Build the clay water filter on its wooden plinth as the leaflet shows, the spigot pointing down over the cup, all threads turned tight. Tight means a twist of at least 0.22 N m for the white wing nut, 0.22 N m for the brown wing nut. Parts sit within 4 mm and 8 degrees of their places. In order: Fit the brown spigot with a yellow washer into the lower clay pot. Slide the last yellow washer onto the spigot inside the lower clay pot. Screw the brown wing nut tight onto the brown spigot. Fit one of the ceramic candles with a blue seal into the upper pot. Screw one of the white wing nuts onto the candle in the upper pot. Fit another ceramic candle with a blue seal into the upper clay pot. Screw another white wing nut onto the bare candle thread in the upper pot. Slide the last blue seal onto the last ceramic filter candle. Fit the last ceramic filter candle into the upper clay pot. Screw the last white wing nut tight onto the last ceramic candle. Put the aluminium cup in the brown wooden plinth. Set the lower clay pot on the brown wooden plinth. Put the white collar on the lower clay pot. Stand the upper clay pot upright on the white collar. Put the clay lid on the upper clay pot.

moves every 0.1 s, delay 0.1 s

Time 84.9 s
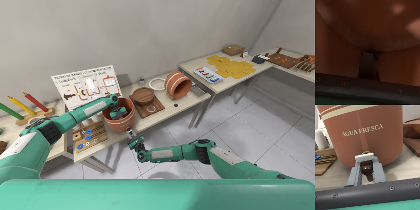C548 R448679346441500581581502559021e563637294 L438675355533583455582499558000e379603301 E500548

L498514496
L503514502
L502509507
L498503511
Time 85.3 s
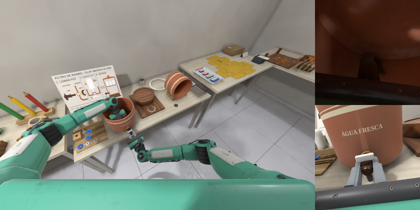C548 R448679346442501581581502558021e563637294 L436681354533583454582500558000e380605300 E500548

L506493517e515495516
L516485520
L514487514
hold
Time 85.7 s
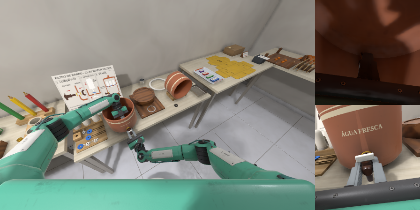C548 R448679346442501582582503558021e563637294 L439678361532583454582500557000e385604305 E500548

hold
hold
L513498504
L524497508
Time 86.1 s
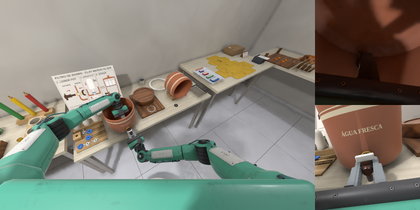C548 R448679346442501582582503558021e563637294 L440678362532583454582500558000e386604306 E500548

L523499502
L513500492
L501495487
L492489488
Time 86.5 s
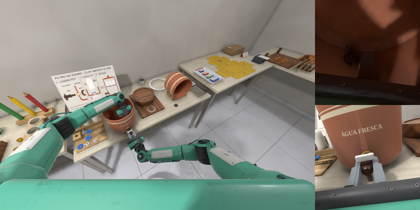C548 R448679346442501581581503558021e562637294 L447678361532583454582500557000e390605308 E500548

L487490488
L484494487
L482499486
L482503486
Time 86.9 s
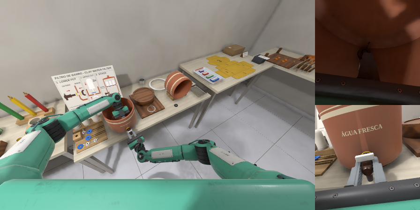C548 R448679346442501581581502558021e562637294 L441675356532583454582500558000e382603303 E500548

L484508488
L488512490
L497514496
L503514502e510504507
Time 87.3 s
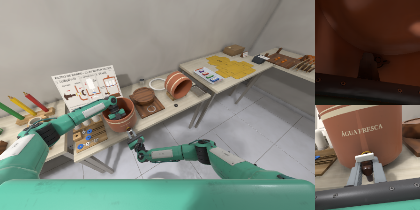C548 R448679346442501581581502558021e563637294 L436678353533583455582499558000e378604299 E500548

L502509507
L498503512
L505493517
L518485521
